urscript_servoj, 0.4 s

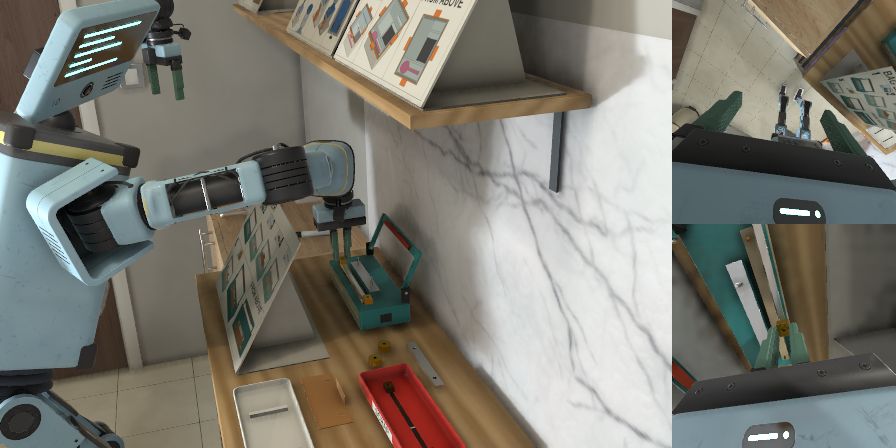R joints 129 44 -119 85 -77 73 -26, 565 -311 123, 1 0 -100, -89 46 -1, 16. L joints 148 34 -85 87 -61 115 -120, 451 192 456, 0 0 -100, 0 -100 0, 110. Torso joints 438. Base. Camera -401 -1426 799, 60 70 -38, 74 -67 -5
servoj([2.2550, 0.7657, -2.0791, 1.4859, -1.3415, 1.2747, -0.4539]) # right
rq_move(219) # right
servoj([2.5824, 0.6007, -1.4850, 1.5099, -1.0564, 2.0036, -2.0945]) # left
rq_move(0) # left
set_torso([0.438])
set_base([0.000, 0.000, 0.0000])

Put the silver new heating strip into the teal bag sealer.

servoj([2.1650, 0.5402, -2.0215, 1.2858, -1.3024, 1.2833, -0.4213]) # right
rq_move(254) # right
servoj([2.5798, 0.6011, -1.4861, 1.5129, -1.0565, 2.0014, -2.0929]) # left
